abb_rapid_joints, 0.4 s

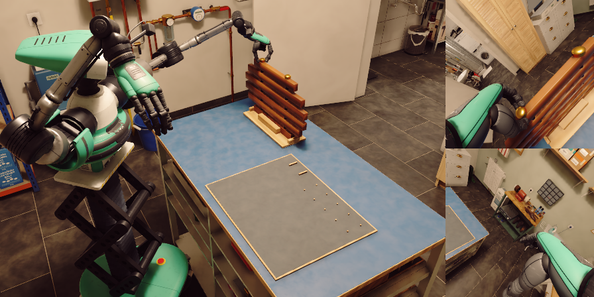R joints 151 50 -96 80 -92 113 -130, 430 -321 594, 0 0 -100, 88 -48 0, 96, tips 15 -12 123, 21 106 124, 4 106 125, -13 107 122, -28 104 102. L joints 80 80 -49 65 67 -78 12, 480 671 316, 0 1 -100, -85 -52 -1, 24, tips 15 -28 124, 24 -66 125, 6 -67 125, -9 -41 58, -22 -41 52. Torso joints 309. Base. Camera 853 -1064 1096, -26 77 -58, 96 29 -5
T_ROB_R: MoveAbsJ [151.1,49.6,-96.1,80.0,-92.0,113.0,-130.0], vmax, fine, tool0;
T_ROB_R: g_MoveTo 96.0;
T_ROB_R: Set_thumb [15.0,-12.0,123.1];
T_ROB_R: Set_index [21.1,105.6,124.2];
T_ROB_R: Set_middle [4.0,106.3,125.3];
T_ROB_R: Set_ring [-12.5,106.7,121.6];
T_ROB_R: Set_little [-28.1,104.4,102.2];
T_ROB_L: MoveAbsJ [80.2,79.6,-48.6,65.3,66.5,-77.7,11.9], vmax, fine, tool0;
T_ROB_L: g_MoveTo 23.7;
T_ROB_L: Set_thumb [15.2,-28.1,124.4];
T_ROB_L: Set_index [23.9,-66.0,125.2];
T_ROB_L: Set_middle [5.9,-67.5,125.0];
T_ROB_L: Set_ring [-9.2,-40.7,57.6];
T_ROB_L: Set_little [-21.8,-40.6,52.2];
Set_torso [308.6];
Set_base [0.0,0.0,0.0];

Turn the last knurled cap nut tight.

T_ROB_R: MoveAbsJ [151.1,49.6,-96.0,80.0,-92.0,113.0,-130.0], vmax, fine, tool0;
T_ROB_L: MoveAbsJ [85.3,67.6,-51.5,61.9,35.1,-99.0,60.8], vmax, fine, tool0;
T_ROB_L: g_MoveTo 19.4;
T_ROB_L: Set_thumb [15.1,-31.8,123.9];
T_ROB_L: Set_index [24.0,-63.7,125.3];
T_ROB_L: Set_ring [-10.2,-40.6,66.1];
T_ROB_L: Set_little [-20.8,-38.6,59.3];
